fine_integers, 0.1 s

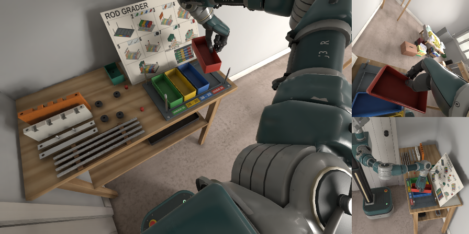R 503 -463 170, -11 5 -99, -37 -93 0, 0, tips 15 40 125, 24 52 126, 7 54 125, -10 43 56, -22 42 51. Base. Head -32 59. Camera 111 -41 564, 44 -27 -86, -53 -85 0
50281,-46322,16999,-30550,5934,1806,0,1522,3998,12464,2390,5219,12569,656,5372,12513,-966,4302,5564,-2186,4179,5084,0,0,0,-5591,10220

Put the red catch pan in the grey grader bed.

51472,-49010,16241,-31016,3394,1857,0,1828,5838,11753,2143,4274,12209,571,4657,12116,-977,4326,5551,-2155,4179,5081,15,14,6,-5588,10219
